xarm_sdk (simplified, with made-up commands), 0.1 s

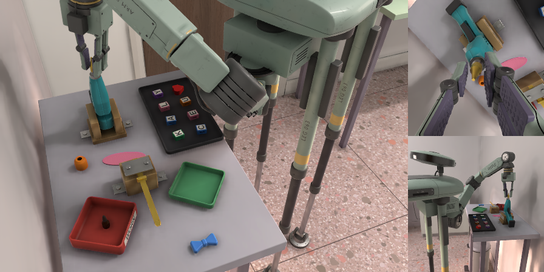R 563 -189 1215, 3 -12 -99, -39 91 -12, 21. Base. Camera 955 467 1696, -55 -47 -69, -66 75 1
arm.set_servo_cartesian([562.7, -189.5, 1214.8, -173.2, -1.0, -156.9])
arm.set_gripper_position(150)
base.move(0.0, 0.0, 0.0)

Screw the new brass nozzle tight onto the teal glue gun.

arm.set_servo_cartesian([562.7, -189.5, 1214.8, -174.5, -4.0, -128.3])
base.move(0.0, 0.1, 0.0)
